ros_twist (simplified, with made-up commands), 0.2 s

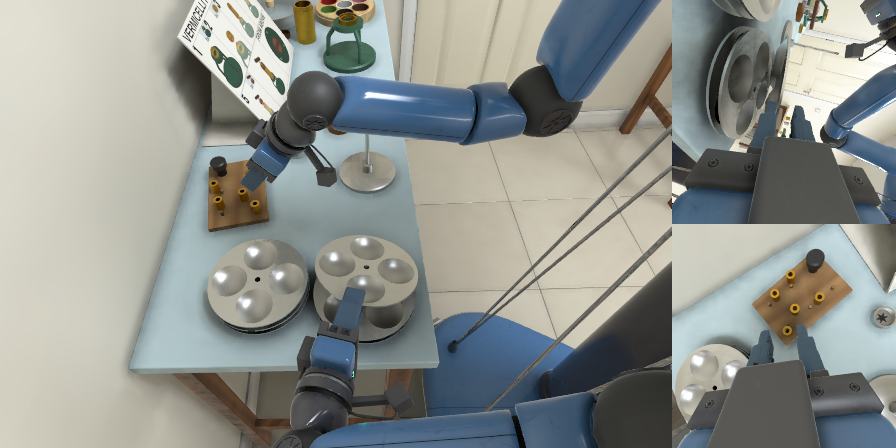R 590 -231 943, 57 -21 -80, -34 -94 0, 33. L 423 9 911, -25 -94 -22, -6 -22 97, 22. Base. Camera 414 275 1442, 5 -61 -79, -100 0 -6

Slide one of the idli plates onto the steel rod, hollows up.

right_twist: {linear: {x: 0.000, y: 0.000, z: 0.000}, angular: {x: 0.00, y: 0.00, z: 0.00}}
right_gripper: {position: 0.033}
left_twist: {linear: {x: -0.003, y: -0.024, z: 0.004}, angular: {x: 0.32, y: -0.09, z: 0.04}}
left_gripper: {position: 0.000}
cmd_vel: {linear: {x: 0.000, y: 0.000}, angular: {z: 0.00}}
